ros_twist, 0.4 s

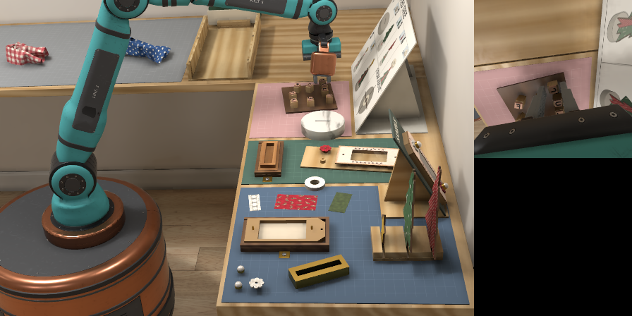R 809 245 837, 0 0 -100, 99 17 0, 29. Camera 983 -1813 1862, -18 83 -53, 98 17 -8

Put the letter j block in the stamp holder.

twist: {linear: {x: 0.000, y: -0.001, z: -0.001}, angular: {x: 0.00, y: 0.00, z: 0.00}}
gripper: {position: 0.029}
